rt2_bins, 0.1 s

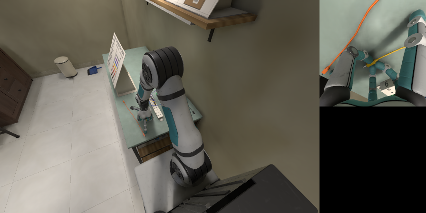R 502 42 0, 0 0 -100, -7 -100 0, 8, tips 0 -12 132, 107 -35 134, 7 10 132, -7 10 132, -107 -35 135. Base. Head -25 51. Camera 10 155 780, 57 -27 -78, -42 -91 0

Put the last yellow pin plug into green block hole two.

0 128 128 132 128 128 130 255 128 128 128 128 128 128 128 128 128 128 128 128 128 128 128 128 128 128 128 128
